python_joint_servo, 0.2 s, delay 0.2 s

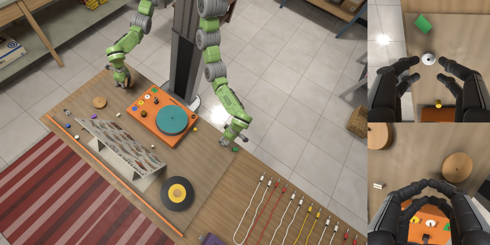R joints -20 -12 62 55 130 134 -49, 480 -52 110, 0 0 -100, -94 -33 0, 0, tips 19 -8 146, 18 5 146, -18 7 146, -18 -6 146. L joints 57 14 34 53 136 126 -101, 355 614 80, 0 0 -100, 100 0 0, 33, tips 18 25 147, 18 -25 147, -18 -25 147, -18 25 147. Torso joints 831. Base. Camera 876 588 1114, -39 -20 -90, -61 78 10
right.servo_j([-0.348, -0.202, 1.083, 0.968, 2.274, 2.337, -0.852])
right.gripper.move(0.000)
right.move_thumb(0.019, -0.008, 0.146)
right.move_index(0.018, 0.005, 0.146)
right.move_middle(-0.018, 0.007, 0.146)
right.move_ring(-0.018, -0.006, 0.146)
left.servo_j([0.990, 0.240, 0.601, 0.925, 2.371, 2.198, -1.769])
left.gripper.move(0.033)
left.move_thumb(0.018, 0.025, 0.147)
left.move_index(0.018, -0.025, 0.147)
left.move_middle(-0.018, -0.025, 0.147)
left.move_ring(-0.018, 0.025, 0.147)
torso.move(0.831)
base.move(0.000, 0.000, 0.000)

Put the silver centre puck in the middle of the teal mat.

right.move_thumb(0.019, -0.005, 0.145)
right.move_index(0.018, 0.002, 0.145)
right.move_middle(-0.018, 0.003, 0.144)
right.move_ring(-0.018, -0.003, 0.145)
left.servo_j([0.989, 0.283, 0.489, 0.895, 2.456, 2.051, -1.673])
